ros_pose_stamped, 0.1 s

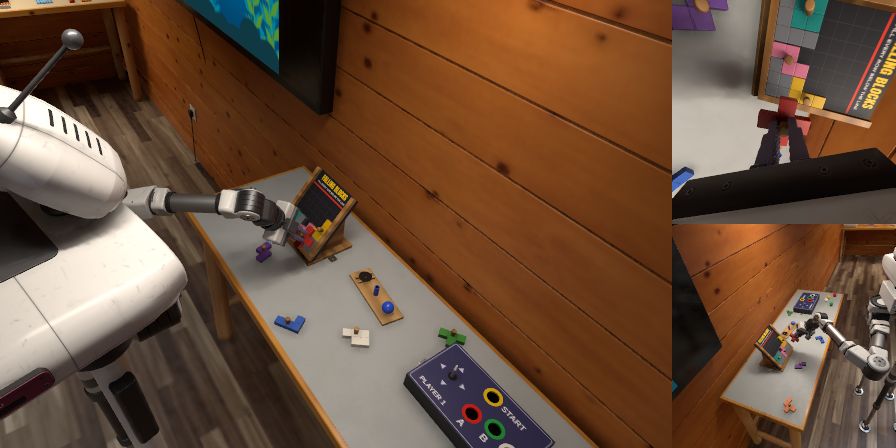R 706 37 144, 64 -16 -75, 76 26 60, 12. Base. Camera 38 -605 1006, 59 46 -66, 66 -74 8
pose: {position: {x: 0.7060, y: 0.0369, z: 0.1439}, orientation: {x: 0.588, y: 0.726, z: 0.149, w: 0.323}}
gripper: {position: 0.0125}
base: {forward: 0.0000, left: 0.0000, turn_left: 0.000}

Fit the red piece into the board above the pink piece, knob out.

pose: {position: {x: 0.7346, y: 0.0867, z: 0.1521}, orientation: {x: 0.581, y: 0.708, z: 0.171, w: 0.362}}
gripper: {position: 0.0003}
base: {forward: 0.0000, left: 0.0001, turn_left: 0.000}
